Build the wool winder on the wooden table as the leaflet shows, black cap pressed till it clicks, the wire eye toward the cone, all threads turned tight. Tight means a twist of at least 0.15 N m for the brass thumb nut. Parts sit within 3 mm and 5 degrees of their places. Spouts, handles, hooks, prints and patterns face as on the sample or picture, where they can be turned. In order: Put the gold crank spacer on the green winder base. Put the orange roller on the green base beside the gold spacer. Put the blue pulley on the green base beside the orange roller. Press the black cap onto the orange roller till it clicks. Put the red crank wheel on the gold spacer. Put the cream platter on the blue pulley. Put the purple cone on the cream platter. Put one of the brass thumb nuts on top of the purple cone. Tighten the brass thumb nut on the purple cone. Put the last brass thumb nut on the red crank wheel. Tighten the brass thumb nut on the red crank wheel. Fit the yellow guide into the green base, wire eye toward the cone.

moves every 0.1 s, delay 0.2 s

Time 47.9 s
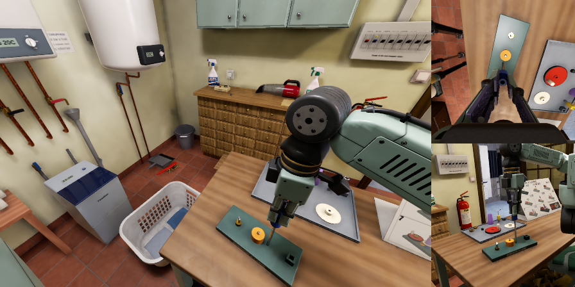C534 R539588307499600500539501592014e596553241

R500504500
R500505500500499500500
R500505500
R500505500
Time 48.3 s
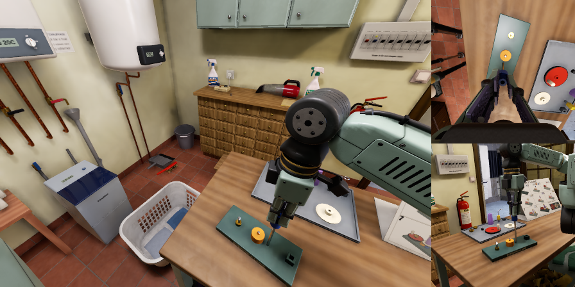C534 R539589307499600500539501592014e596554241

R500505500
R500505500
R500505500
R500506500
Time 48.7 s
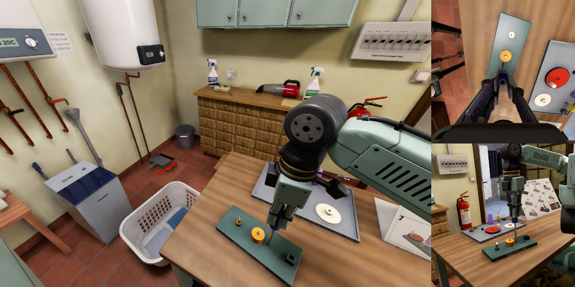C534 R539592307499600500538501592014e596555241

R500506500
R500504500
hold
hold
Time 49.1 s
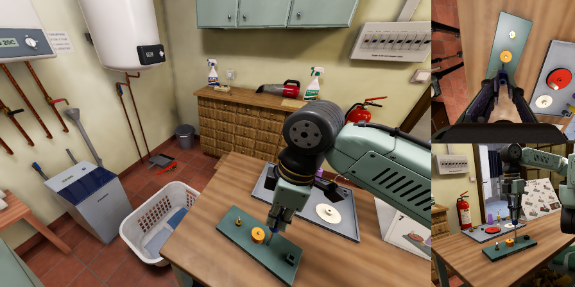C534 R539594307499600500538501592014e597556241

hold
R499509500
R499520500e502506497
R499530500
R500535500
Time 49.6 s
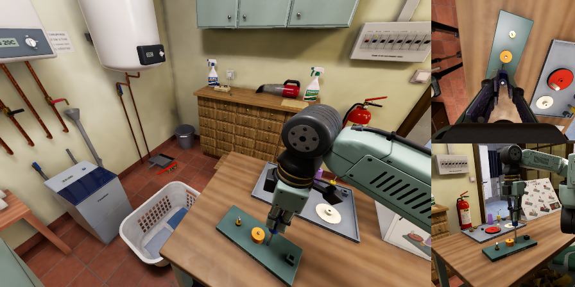C534 R539596307500600500538501592014e597557241

R500535500501500500500
R500533500e504515497
R499524500e502508498
R499515500
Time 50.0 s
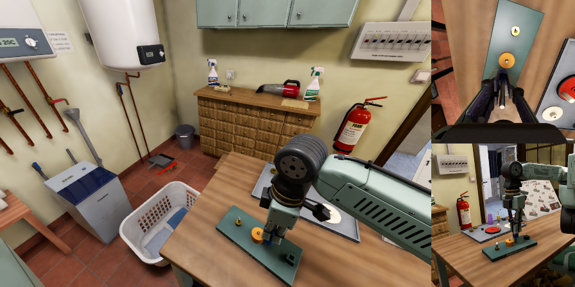C534 R539611306500600500538500592015e599563240

R499506500
hold
hold
R500500500500500500513
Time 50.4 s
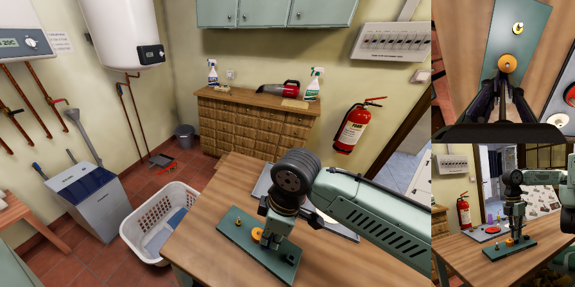C534 R539616306500600500539500592014e599566240

hold
hold
hold
hold
hold
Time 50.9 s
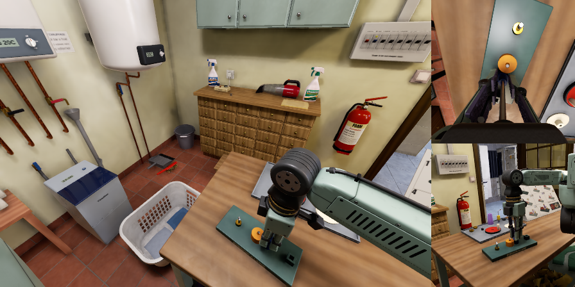C534 R539617306500600500539500592026e599566240

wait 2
R500489500
R500477500
R500463500
R500452500e494477501
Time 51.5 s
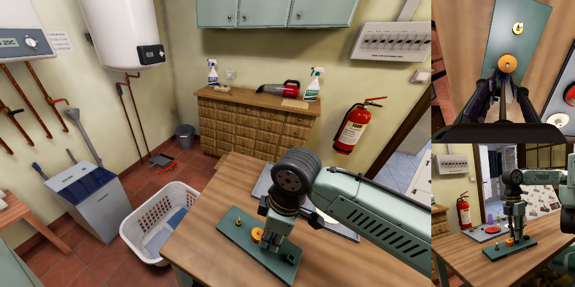C534 R539615306500600500539500592028e599565240

R500446500e492473501
R501447502499501500500e492474503
R506452511499508501500e490473506
R513464523500515500496e490474509
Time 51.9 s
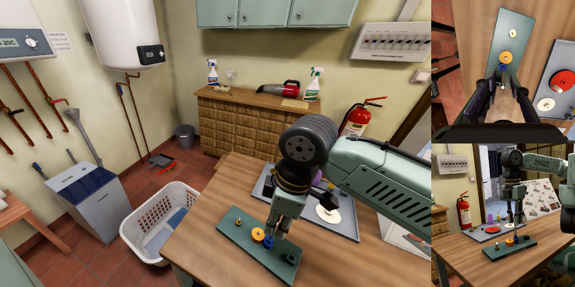C534 R539593306500600501539499592028e596554241

R520486534500522500500e492480511
R524507541500526500500e494487514
R527520545500529500500e495491517
R526525544500529499500e501504524
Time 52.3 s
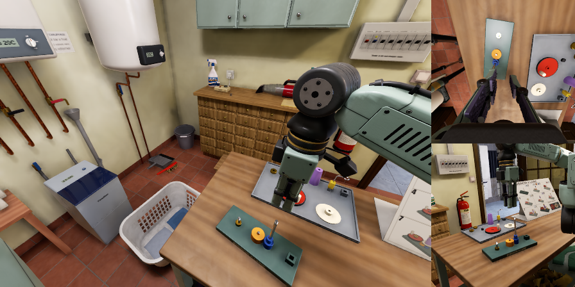C534 R544582315499600500555500583024e593547244

R526526543501529499500e504513529
R526527545501529499500
R526527545501529499500
R525526544501528499500e497504528
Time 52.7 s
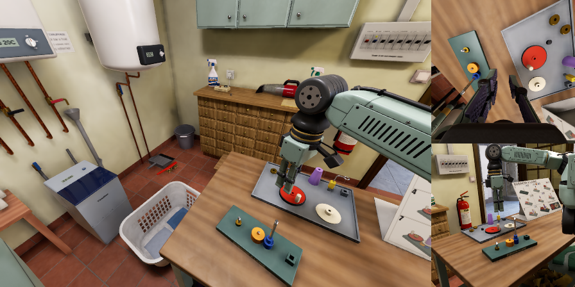C534 R556592336499600500587501549024e593548257

R526526544501529499500e497508529
R526526544501529499500e499520533
R525527542501527500500e499524533
R522527538501525500500
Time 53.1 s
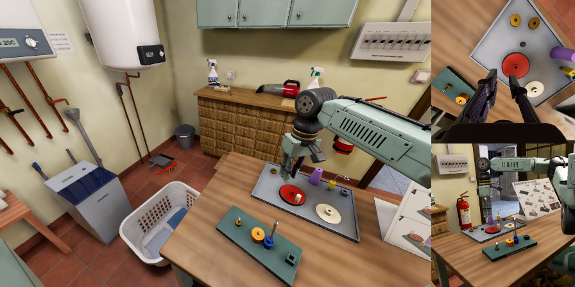C534 R566602354500600499600500509024e592553270

R515524526501517499500
R508521514501509499500
R503512505501504499500
R501505502
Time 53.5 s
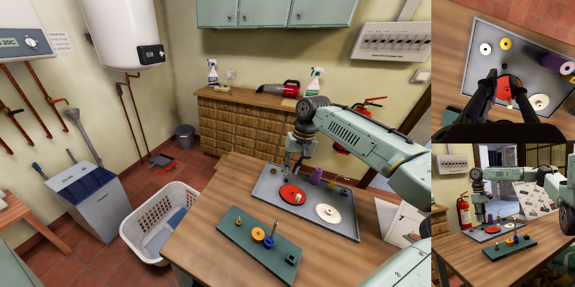C534 R574612367499600500598501480024e591559279

hold
R500500500
R500501500
R500507500
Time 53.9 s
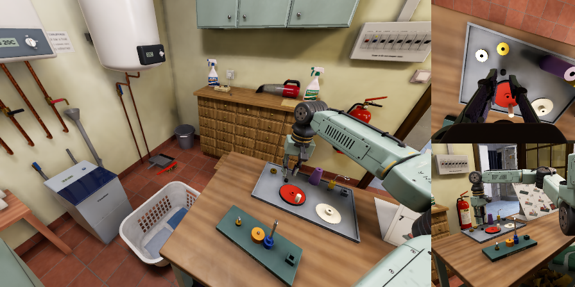C534 R574615368500600500597500478024e591560279

R500515501
R501519501e502507500
R500519500e501504501
R500516499e501504501
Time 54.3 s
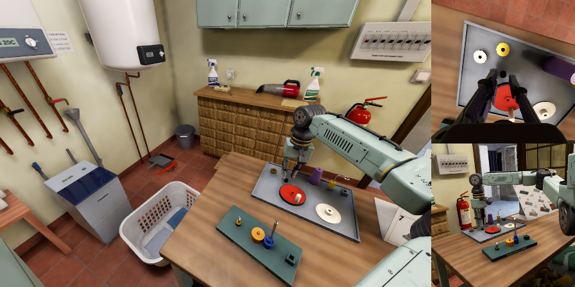C534 R575619368500600500597500478024e591562279

R500511500e502507500
R500505500e501504500
R500502500
hold
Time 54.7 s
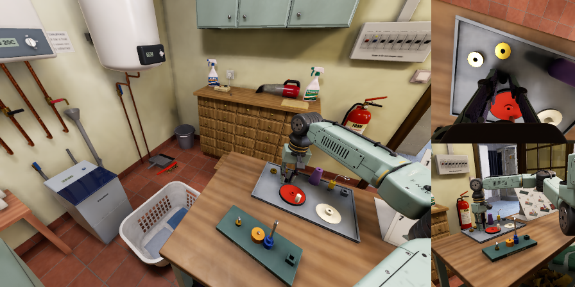C534 R574625368500600500597500478024e592564280

R500500500500500500483
hold
hold
hold
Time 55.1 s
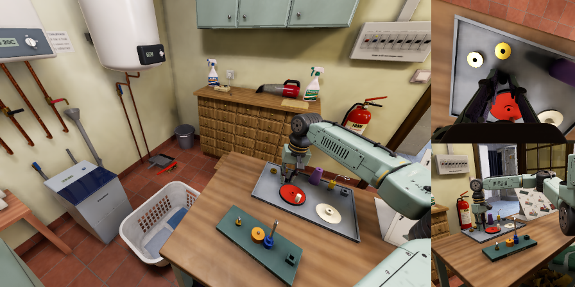C534 R574625368500600500597500478019e592564279

hold
hold
hold
hold
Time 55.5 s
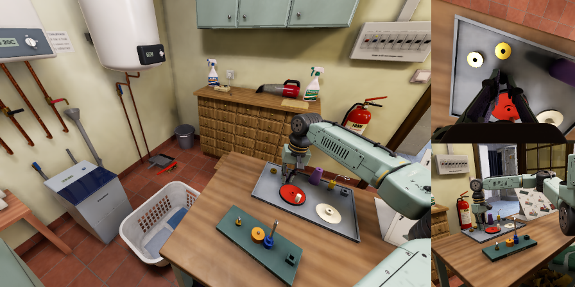C534 R574625368500600500597500478013e592564280

R499491498500499500500
R496482495500498500500
R487479482500494500500
R477483469500490500500e505487477
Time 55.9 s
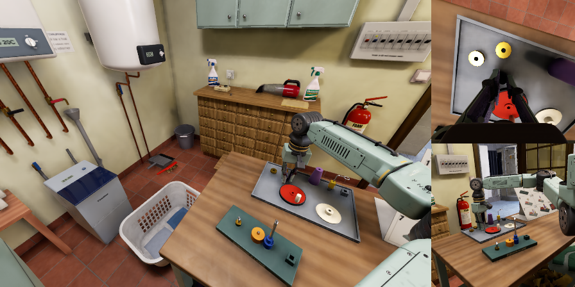C534 R574622368500600500598500479012e592564279

R471487460499488500500e506487471
R469489457499487500500e506490470
R468492457499487501500e505493472
R468492456499486501500
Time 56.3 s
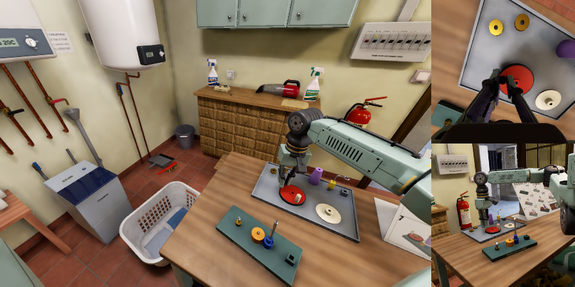C534 R565616355501600501600499492012e594559271

R468492456499486501500
R468492455499486501500e502496476
R468492455499487501500
R468492456499487501500
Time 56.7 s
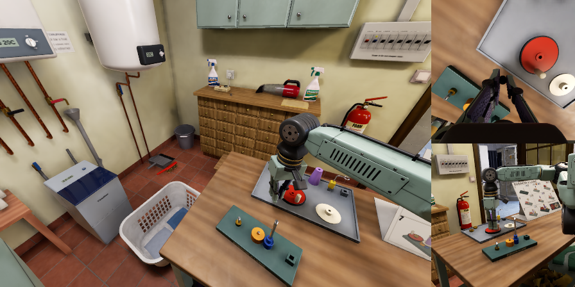C534 R551612336500600501599499512012e596557259

R468493457499487501500e501500483
R470495460499487500500e500498486
R478502470499490500500e501501491
R486509481499494501500e502505495
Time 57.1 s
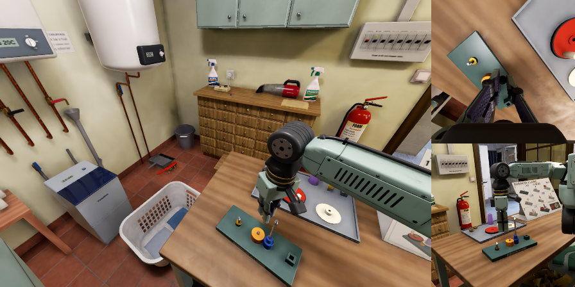C534 R538609318500600501595499531012e596555250

R493511491
R498507497
R500503500
hold
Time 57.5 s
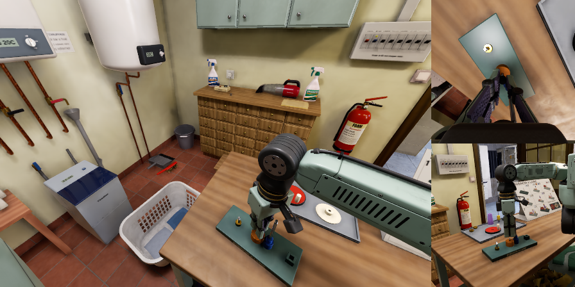C534 R533612311500600500593500538012e597557247

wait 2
R499501500
R499502500
R499503500
R500504500
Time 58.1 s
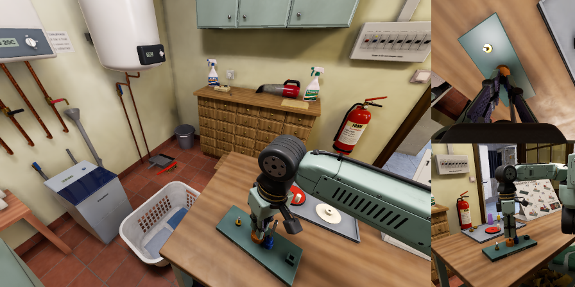C534 R533612311500600500593500538012e597557247

R500505500
R500505500
R500505500
R500505500
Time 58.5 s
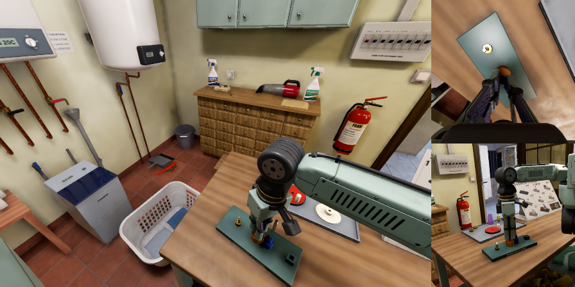C534 R533614311500600500593500538012e597558247

R500505500
R500504500
R500503500
R500500500
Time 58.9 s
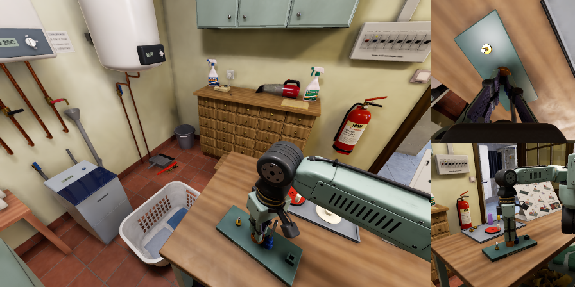C534 R533616311500600500593500538012e598559248

hold
hold
hold
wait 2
R500504500
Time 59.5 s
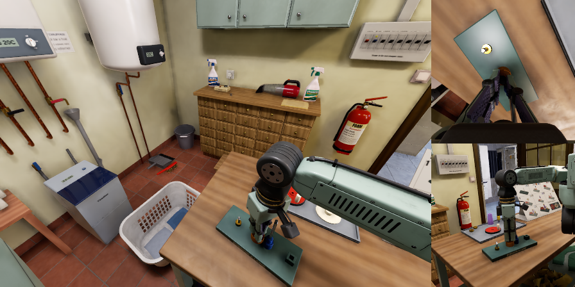C534 R533616311500600500593500538012e598559248

R500508500
R500512500
R500514500
R500515500
R500518500
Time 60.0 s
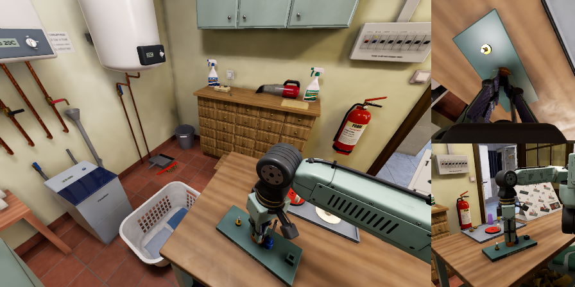C534 R533617312500600501593500538013e598559248

R500520500
R500521500
hold
R500520500
R500515500
R500509500
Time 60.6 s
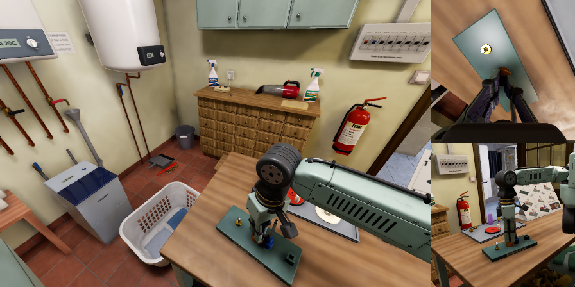C534 R533617312500600500593500538012e598560249

R500504500500499500500
R500500500
R500499500
hold
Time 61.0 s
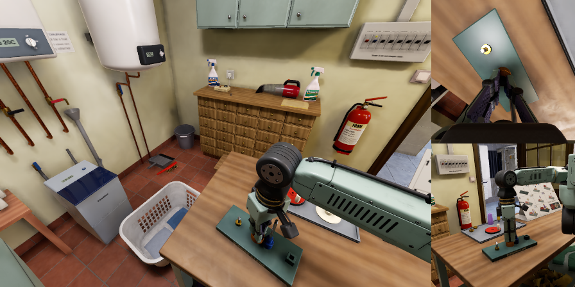C534 R533617311500600500593500538012e598559248

hold
R500500500500500500500
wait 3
R500500500500500500513
hold
